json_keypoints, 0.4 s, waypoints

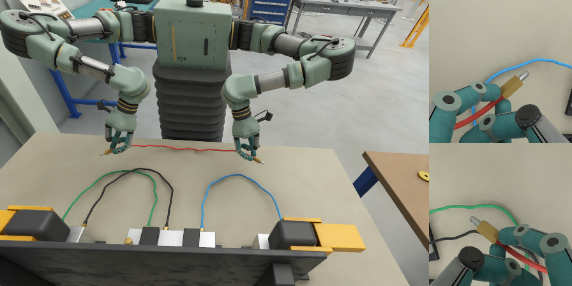R 437 -238 960, 30 -38 -88, -55 68 -48, 16, tips 0 28 102, 9 1 142, -11 2 144. L 434 236 959, 29 36 -89, 57 68 46, 16, tips 0 -28 102, 10 -3 144, -10 -2 145. Base. Camera 932 69 1484, -72 4 -69, -1 100 7
{"right": {"points": [401.6, -192.9, 1064.9, 447.2, -250.7, 968.4, 427.4, -226.2, 951.0], "thumb": [0.0, 27.9, 102.0], "index": [9.0, 1.3, 142.5], "middle": [-10.7, 2.3, 143.8]}, "left": {"points": [398.5, 192.7, 1065.0, 444.0, 248.4, 967.2, 423.2, 223.8, 950.3], "thumb": [0.0, -28.2, 102.4], "index": [9.8, -3.0, 144.3], "middle": [-9.8, -2.2, 144.6]}, "base": [0.0, 0.0, 0.000]}

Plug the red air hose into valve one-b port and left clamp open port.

{"right": {"points": [472.5, -69.5, 1064.3, 528.9, -103.7, 963.5, 513.2, -94.3, 953.7], "thumb": [0.0, 27.8, 102.1], "index": [-3.6, 0.7, 136.1], "middle": [3.1, 0.5, 136.6]}, "left": {"points": [472.8, 210.8, 1065.7, 527.7, 241.6, 963.0, 511.3, 232.6, 953.7], "thumb": [0.0, -28.1, 102.4], "index": [-6.1, 0.3, 135.6], "middle": [5.6, -1.7, 136.8]}, "base": [0.2, 0.0, 0.000]}
